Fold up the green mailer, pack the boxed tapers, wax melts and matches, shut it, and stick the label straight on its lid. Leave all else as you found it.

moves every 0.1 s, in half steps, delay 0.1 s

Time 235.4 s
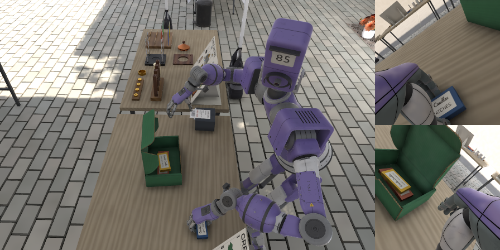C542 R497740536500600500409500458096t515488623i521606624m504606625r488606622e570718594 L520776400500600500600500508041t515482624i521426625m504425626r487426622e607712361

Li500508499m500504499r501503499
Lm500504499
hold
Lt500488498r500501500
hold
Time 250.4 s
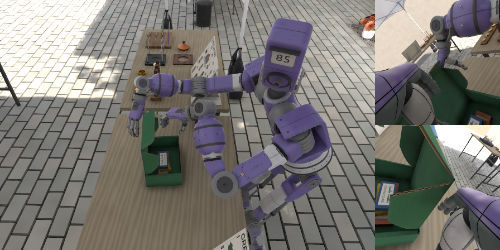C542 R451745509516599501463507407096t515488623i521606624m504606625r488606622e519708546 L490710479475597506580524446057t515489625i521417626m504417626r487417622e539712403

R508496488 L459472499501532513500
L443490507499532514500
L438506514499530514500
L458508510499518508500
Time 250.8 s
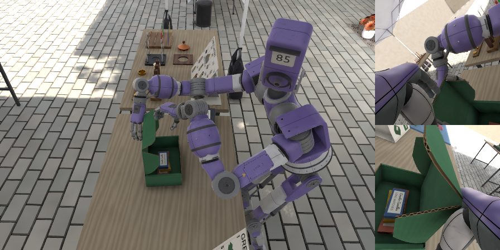C542 R453744506517599502468508406096t515488623i521606624m504606625r488606622e519708546 L479705479468594513562531428057t515489625i521417626m504417626r487417622e538710402

R500500500
L498500501
L501502502
hold
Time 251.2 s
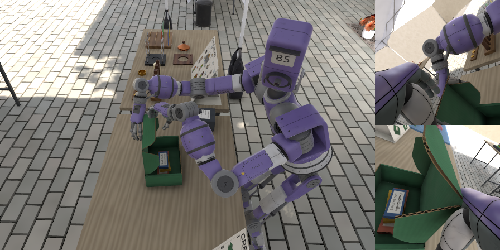C542 R453744506517599502468507406096t515488623i521606624m504606625r488606622e519708546 L476706480467593514558532425057t515489625i521417626m504417626r487417622e538710403

hold
hold
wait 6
R504500502 L507518502500502500500
R508500501 L513534502
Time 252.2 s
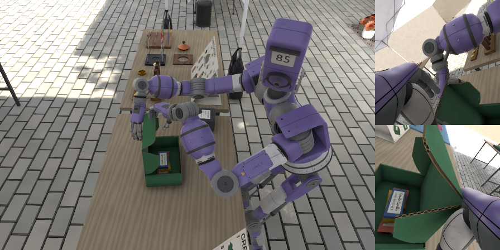C542 R453744506517599502468507406096t515488623i521606624m504606625r488606622e519709546 L476708481467593514557532425057t515489625i521417626m504417626r487417622e539711403

R508500501 L508532501499500508500
R506500500 L506524500499500517500
R506500500 L507526499499500520500
R506500500500500503500 L513530499497498521500
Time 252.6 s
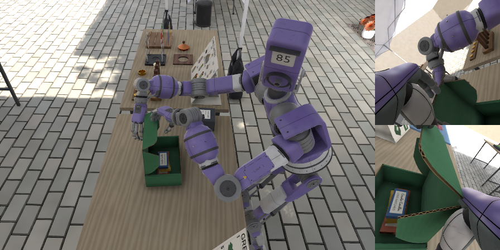C542 R454744506517598502468508406096t515488623i521606624m504606625r488606622e520710547 L478712481459590515554537424056t515489625i521419626m504417626r487417622e543717400

R506500500 L514534501495498525500i499498500
R506500500 L514536501497498530500
R507500499 L511536501496500532500i500497500
R507500499498500504500 L508536501496500532500
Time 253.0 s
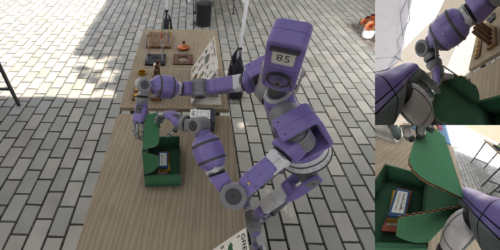C542 R456744507517599502468508406096t515488623i521606624m504606625r488606622e521711548 L481719481442580513546546424057t515489625i521418625m504417625r487417622e551726397

R506500500 L507534499496498532500
R506500500 L506536500496498532500i499497500
R506500500500498503500 L503534500495498531500
R508502501500500506500 L508536501495500531500m501502500
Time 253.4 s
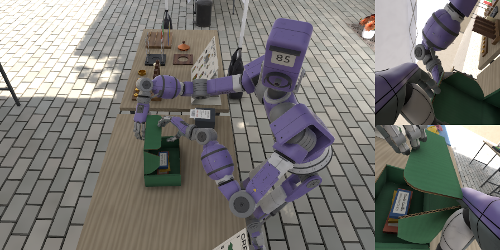C542 R457744507515599502468507406096t515488623i521606624m504606625r488606622e522713550 L482725481424564512534554423057t515489625i521418626m503416625r487417622e562736397

R515504502499500508500 L521542506497500521500
R524506503499500511500 L533548508498500513500m501503500
R528506502498500513500 L539550511498500507500
R530508503498500513500 L540554510498500504500i501501500
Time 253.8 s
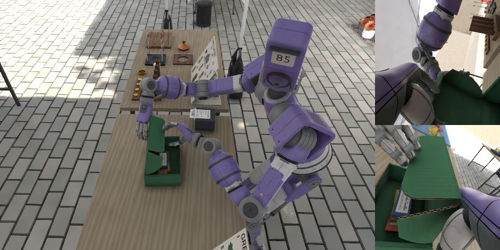C542 R460745507509600501467504406096t515488623i521606624m504606625r488606622e527718556 L487733482416552511526557422058t515489625i520416626m504416625r487417622e574745399

R530510503499500511500 L536560508500498500500
R530514503501498510500 L534564505499498493500m501502500
R527516503500498506500i502498501 L532562504499500487500i500501500e533510498
R523520502i503498501 L528560502501500483500
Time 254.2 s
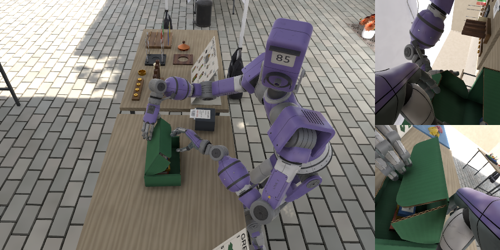C542 R466746507500600500467500406096t515488623i518608623m504606625r488606622e534723562 L495745484416554510527557422056t515489625i521417626m504418625r487416622e585750400

R520524501i504496502 L524554503501500480500m500499500
R515522502i504496502 L521544503501500480500
R513520502i504496502 L518536503501500480500m499498500
R508518501 L514528501503500482500t500502500
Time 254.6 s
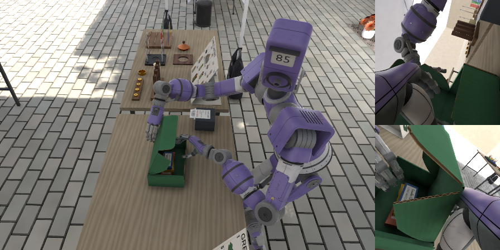C542 R470751508500600500467500406096t515488623i521606624m504606625r488606622e537726564 L501757485426566511535553423053t513486624i521417626m504418625r487417622e587751400

R504510499 L508518501501500489500t502504500
L504512499500500494500t505507500
Lt507509500
Lt508511501
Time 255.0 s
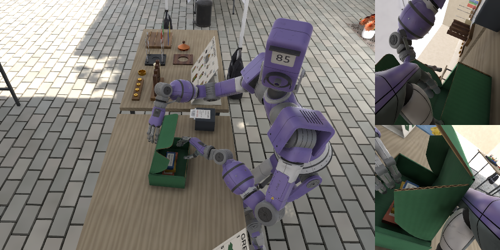C542 R471751508500600500467500406096t515488623i522605624m504606625r488606622e537726564 L502758484429570511538551423050t509482624i521417626m504417625r487417622e587750399

Lt509513501
Ri501499500 Lt511514501
Lt512515500
Lt513516500
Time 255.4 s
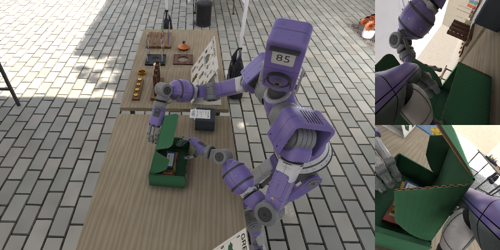C542 R471751508500600500467500406096t515488623i521605624m504606625r488606622e537727564 L502758485429569511538551423052t511484624i521417626m504417625r487417622e586750399

Lt514516500
Lt514517500
Lt514517500
Lt514517499
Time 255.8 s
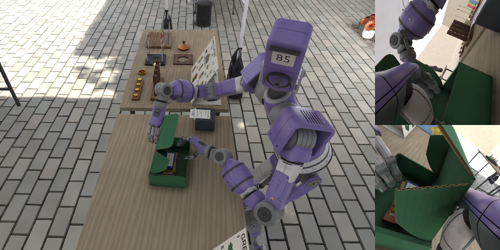C542 R471752508500600500467500406096t515488623i521605624m504606625r488606622e537727564 L502757485429569511538551423054t513486624i521417626m504417625r487417622e586750399

Lt515517499
Lt515517499
Ri501498500
Ri501496501 Lt515517499
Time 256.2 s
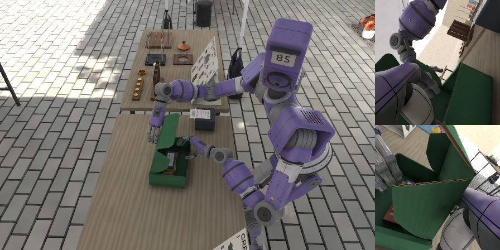C542 R471752508500600500467500405096t515488623i521605624m504606625r488606622e537727564 L503757485429569511538551423056t514488624i521417626m504417625r487417622e586750399

Ri501494502
Ri500492503
Ri500492502 Lt514515498
Ri499502499 Lt509512498
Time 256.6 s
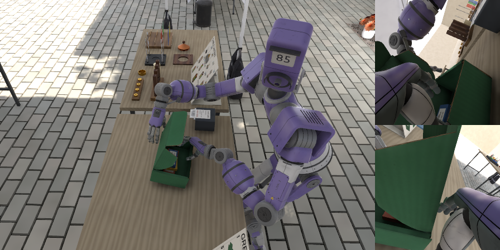C542 R471752508500600500468500405096t515488623i522597627m504606625r488606622e537727564 L503757485430570511538550423065t523497625i521417626m504417625r487417622e586750399

Ri499508498 Lt507506498
hold
Ri500504499 Lt501500499
Lt499498500
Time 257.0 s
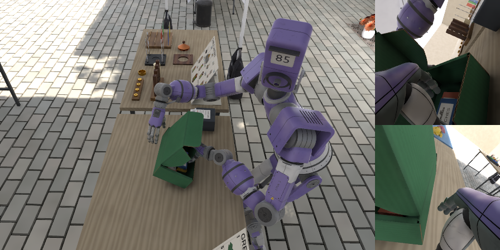C542 R471752508500600500468500405096t515488623i521605624m504606625r488606622e537726564 L502759484430570511539551423070t529502623i521417626m504417625r487417622e587750399

Lt494494501
Lt494493501
Lt491492501
Lt492493500
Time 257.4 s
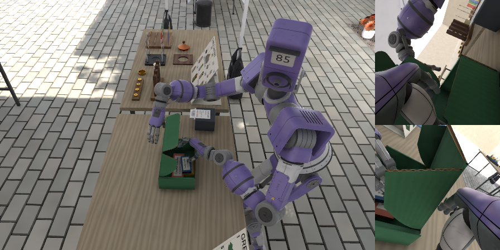C542 R471752508500600500468500405096t515488623i521605625m504606625r488606622e537726564 L503759484429570511538551423060t519493624i521417626m504417625r487417622e587750399

hold
Lt498498500
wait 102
R498500501 L497500500
R494500500 L494500500 B498500500
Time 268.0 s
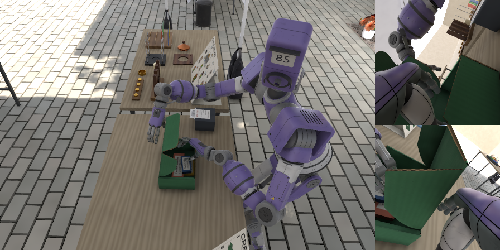C542 R471752508500600500468500405096t515488623i521605625m504606625r488606622e537726564 L502759484429570511538551423057t515489624i521417626m504417625r487417622e587750399

R490500498 L489500499 B495500500
R486500496 L486500499 B492500500
R482498497 L483500496 B490500500
R476500497 L478500496 B488500500
